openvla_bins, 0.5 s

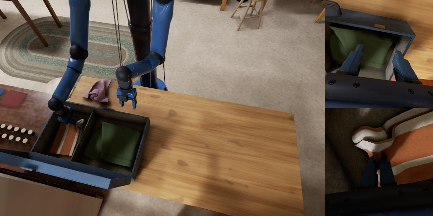R -576 88 1243, 1 48 88, -23 86 -46, 11. L -189 -15 1080, -3 65 76, 97 19 -12, 61. Base. Camera 1170, -1 -48 -88

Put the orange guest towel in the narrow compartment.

129 123 131 128 127 128 108 128 128 128 128 128 128 164 128 128 128
